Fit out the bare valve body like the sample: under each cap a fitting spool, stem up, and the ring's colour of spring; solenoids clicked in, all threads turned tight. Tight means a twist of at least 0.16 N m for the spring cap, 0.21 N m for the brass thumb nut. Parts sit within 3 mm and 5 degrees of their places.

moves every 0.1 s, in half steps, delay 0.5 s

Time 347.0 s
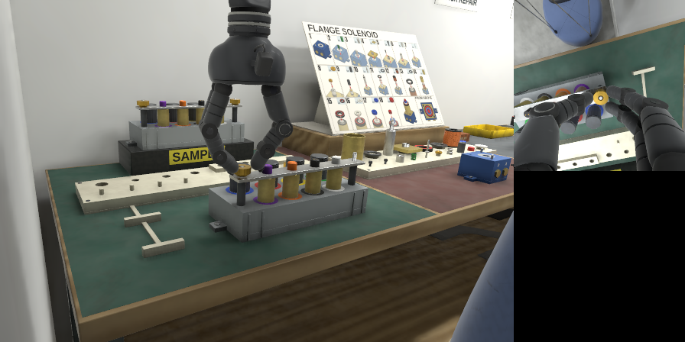C517 R495538385500600499404500471021t500478676i515521677m485521677e579417445

R497496496502408501500
R497498496500408500500e501484489
R497500496500408500500
R497498496500404500500e500480487
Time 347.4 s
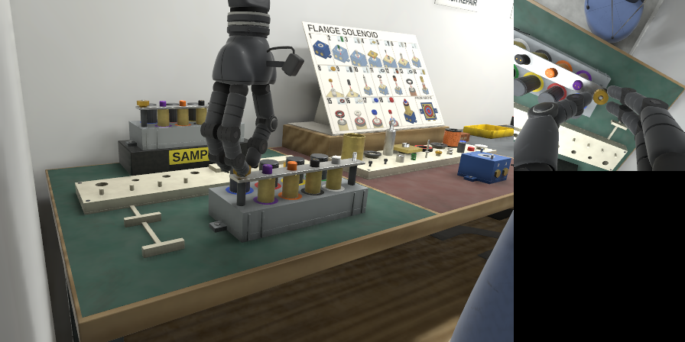C517 R495538386500600499447499415024t500476676i515523678m485523678e579413443

R497496496500402500500
R497498496502404501500e498478486
R498498495502404501500
R498498495500404500500e498480486
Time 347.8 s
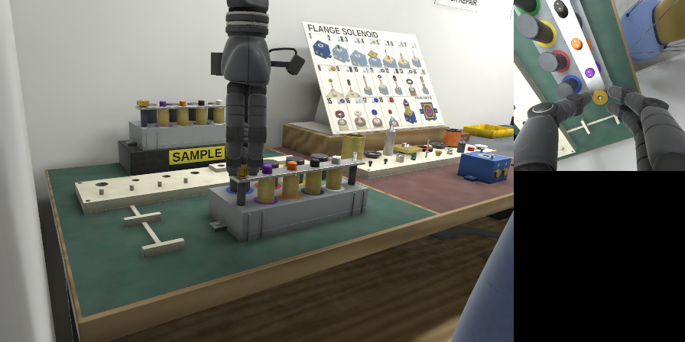C517 R495538386500600499515499401026t500475676i515523678m485524678e579408440

R500500496500404500500
R499498497500404500500
R500498496500404500500e501480485
R500498496500404500500
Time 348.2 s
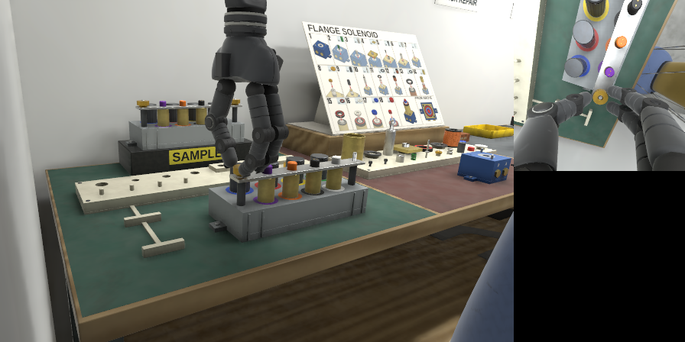C517 R494538385500600499578500437026t500475676i515523678m485524678e578403436

R498496495500404500500e500478482
R500498496500404500500
R502498496500404500500e501480485
R502498496499404502500
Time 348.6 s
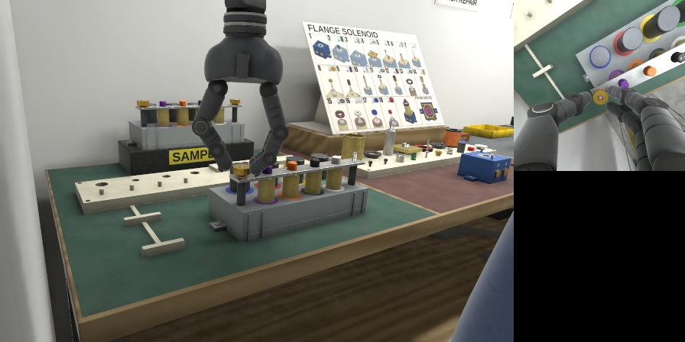C517 R494538385500600499600500507026t500475676i515523678m485524678e578399432

R502498496500404500500e500478482
R502498496500404500500
R502500496500404500500e498480479
R502500496500406500500
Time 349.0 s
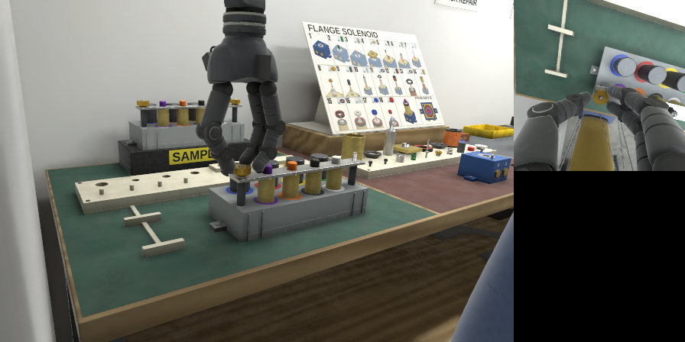C517 R494538385500600500569500572026t500475676i515523678m485524678e577393427

R501500498500416500500
R501504498500434500500e497490489
R499502497500460500500
hold
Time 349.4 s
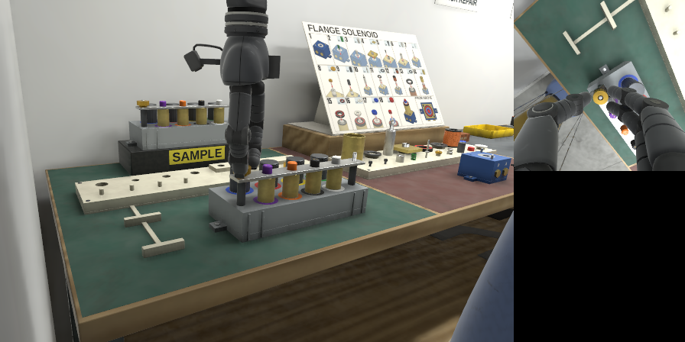C517 R494538384500600499502501600026t500475676i515523678m485524678e577388423

hold
Rt500502500i500497500m500496500
R501498498500502500500t500504500i500496500m500495500
R499498497500504500500i500496500m500494500
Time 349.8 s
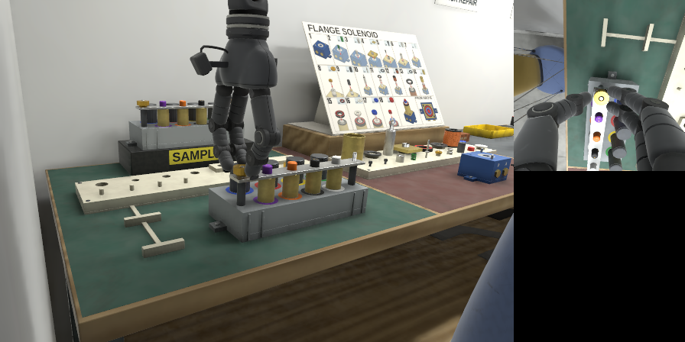C517 R495539384500600499442500582026t500475676i515523678m485524678e576385418

R499498497500506500500t500504500i500501500m500499499
R499498497500508500500t500499500i500499500m500498499
R499498497500512500500t500504499i500496499m500495498
R499498497500520500500t500508497i500492498m500491498
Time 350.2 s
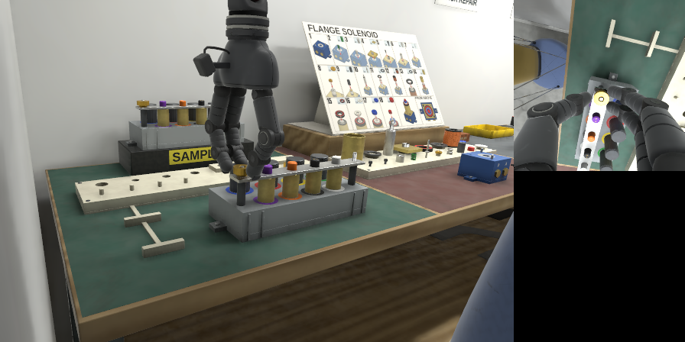C517 R495539384500600499437500578025t500475676i515523678m485523678e576384418

R499498497500532500500t500511496i500491497m500490497
R497498496500558500500
R497498496500584500500t500507497i500495498m500495498e498518517
R497498496500594500500t500508497i500495498m500494498
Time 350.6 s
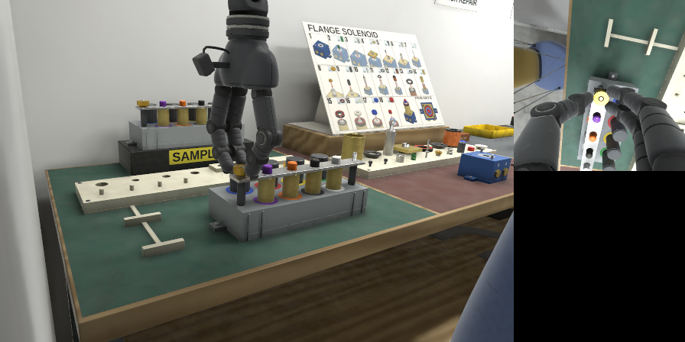C517 R495539385500600499441501581020t500478677i515521678m485521678e576385418

R497498496501596498500t500509497i500494498m500493498
R496498498501596498500t500510496i500493497m500492497
R496498498502596501500e502524521
R498498499502596501500i500493498
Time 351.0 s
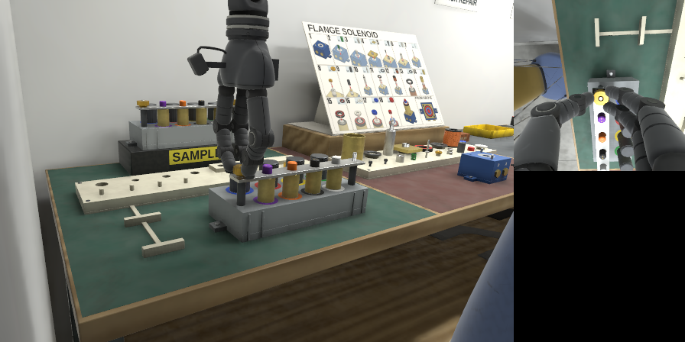C517 R495539384500600499466501594015t500480676i515518678m485518678e576387421

R498496499500596500500e502524521
R498496499500598500500
R498498499500598500500
R498498499500596500500e502524519
